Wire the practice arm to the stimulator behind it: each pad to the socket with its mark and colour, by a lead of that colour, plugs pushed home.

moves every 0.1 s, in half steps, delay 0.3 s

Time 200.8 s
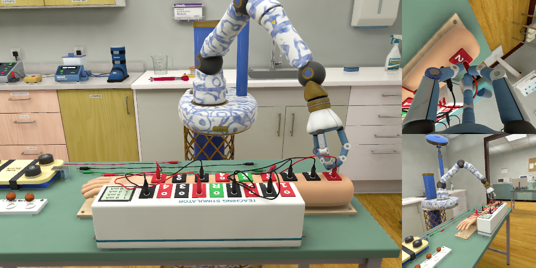C520 R587591436518589458535454418009t500481647i508503643m491503642e537485513

R500496500i501501500
R500492500i498498499
R499482502m499500500
R495468507m501499500
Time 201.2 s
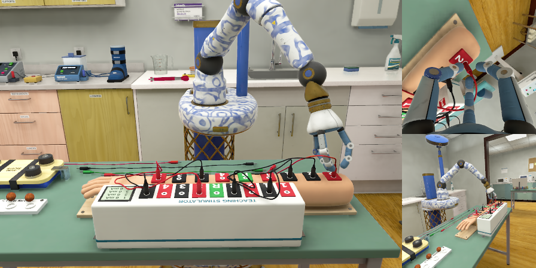C520 R587591436518589458535455418029t500480647i520512647m479513648e537485512

R491450511502498501500i499499500m502499499
R479438517506496502500m502498499
R447446527517488507500m503498499
R414462537529480514500
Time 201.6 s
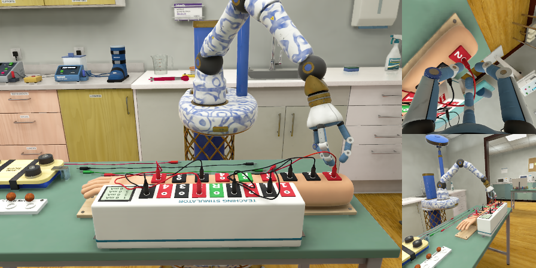C520 R586585437518589459535455418027t500480647i518510647m480512648e534481515

R396482540535474519500
R394496539538472523500
R393508537537472525500
R391518536536474527500
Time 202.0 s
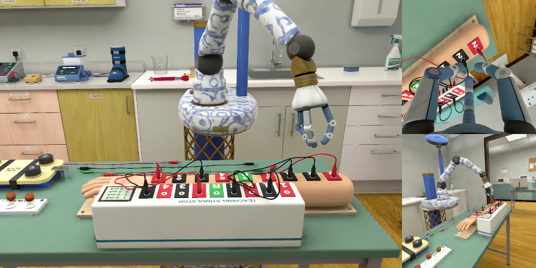C520 R570576445513596477550473417025t500480647i517510647m482510647e519475516

R391526536536474528500
R393530532533472529500
R392534530531472533500
R393538530529474534500e491532470
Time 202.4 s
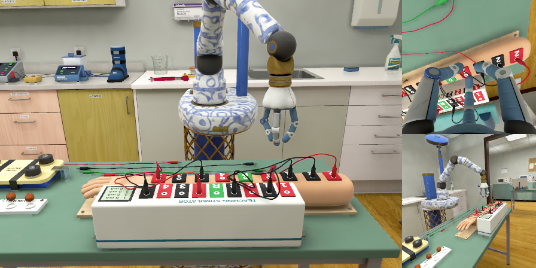C520 R543580455494600506569509428025t500480647i517510647m482510647e511477512

R396542529526474535500
R393546526526474535500
R396550525524474536500
R398554526519474537500
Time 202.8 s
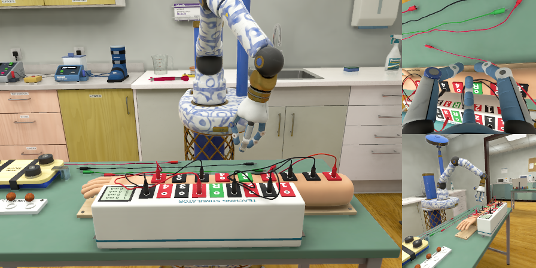C520 R523587461471593521575536445025t500480647i517510647m482510647e509483507

R399558526517476536500
R405562524514478532500
R420564520510482526500
R438560517507486518500
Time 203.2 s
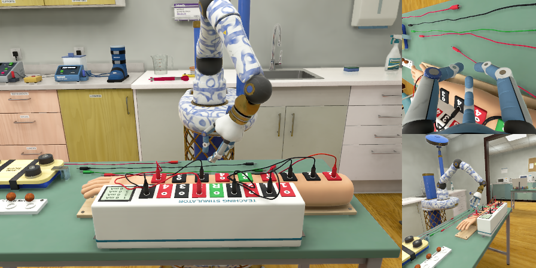C520 R497599467442577527570564468025t500480647i517510647m482510647e511490501

R460554513504492511500
R475546509
R485532504
R492520503
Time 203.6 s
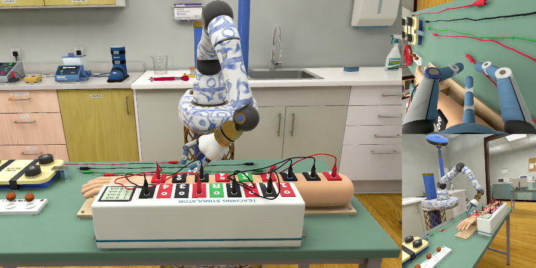C520 R486610470432569525565573477025t500480647i517510647m482510647e512499495

R497510503
hold
R500500500
hold
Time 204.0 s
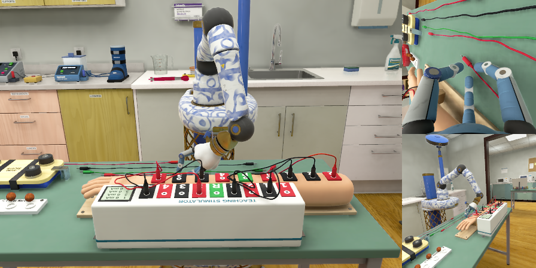C520 R484615471431568525564573477025t500480647i517510647m482510647e512503494

R497500501
R481504505
R469508506
R476512505500498500500
R490512502e491508496
R500512500
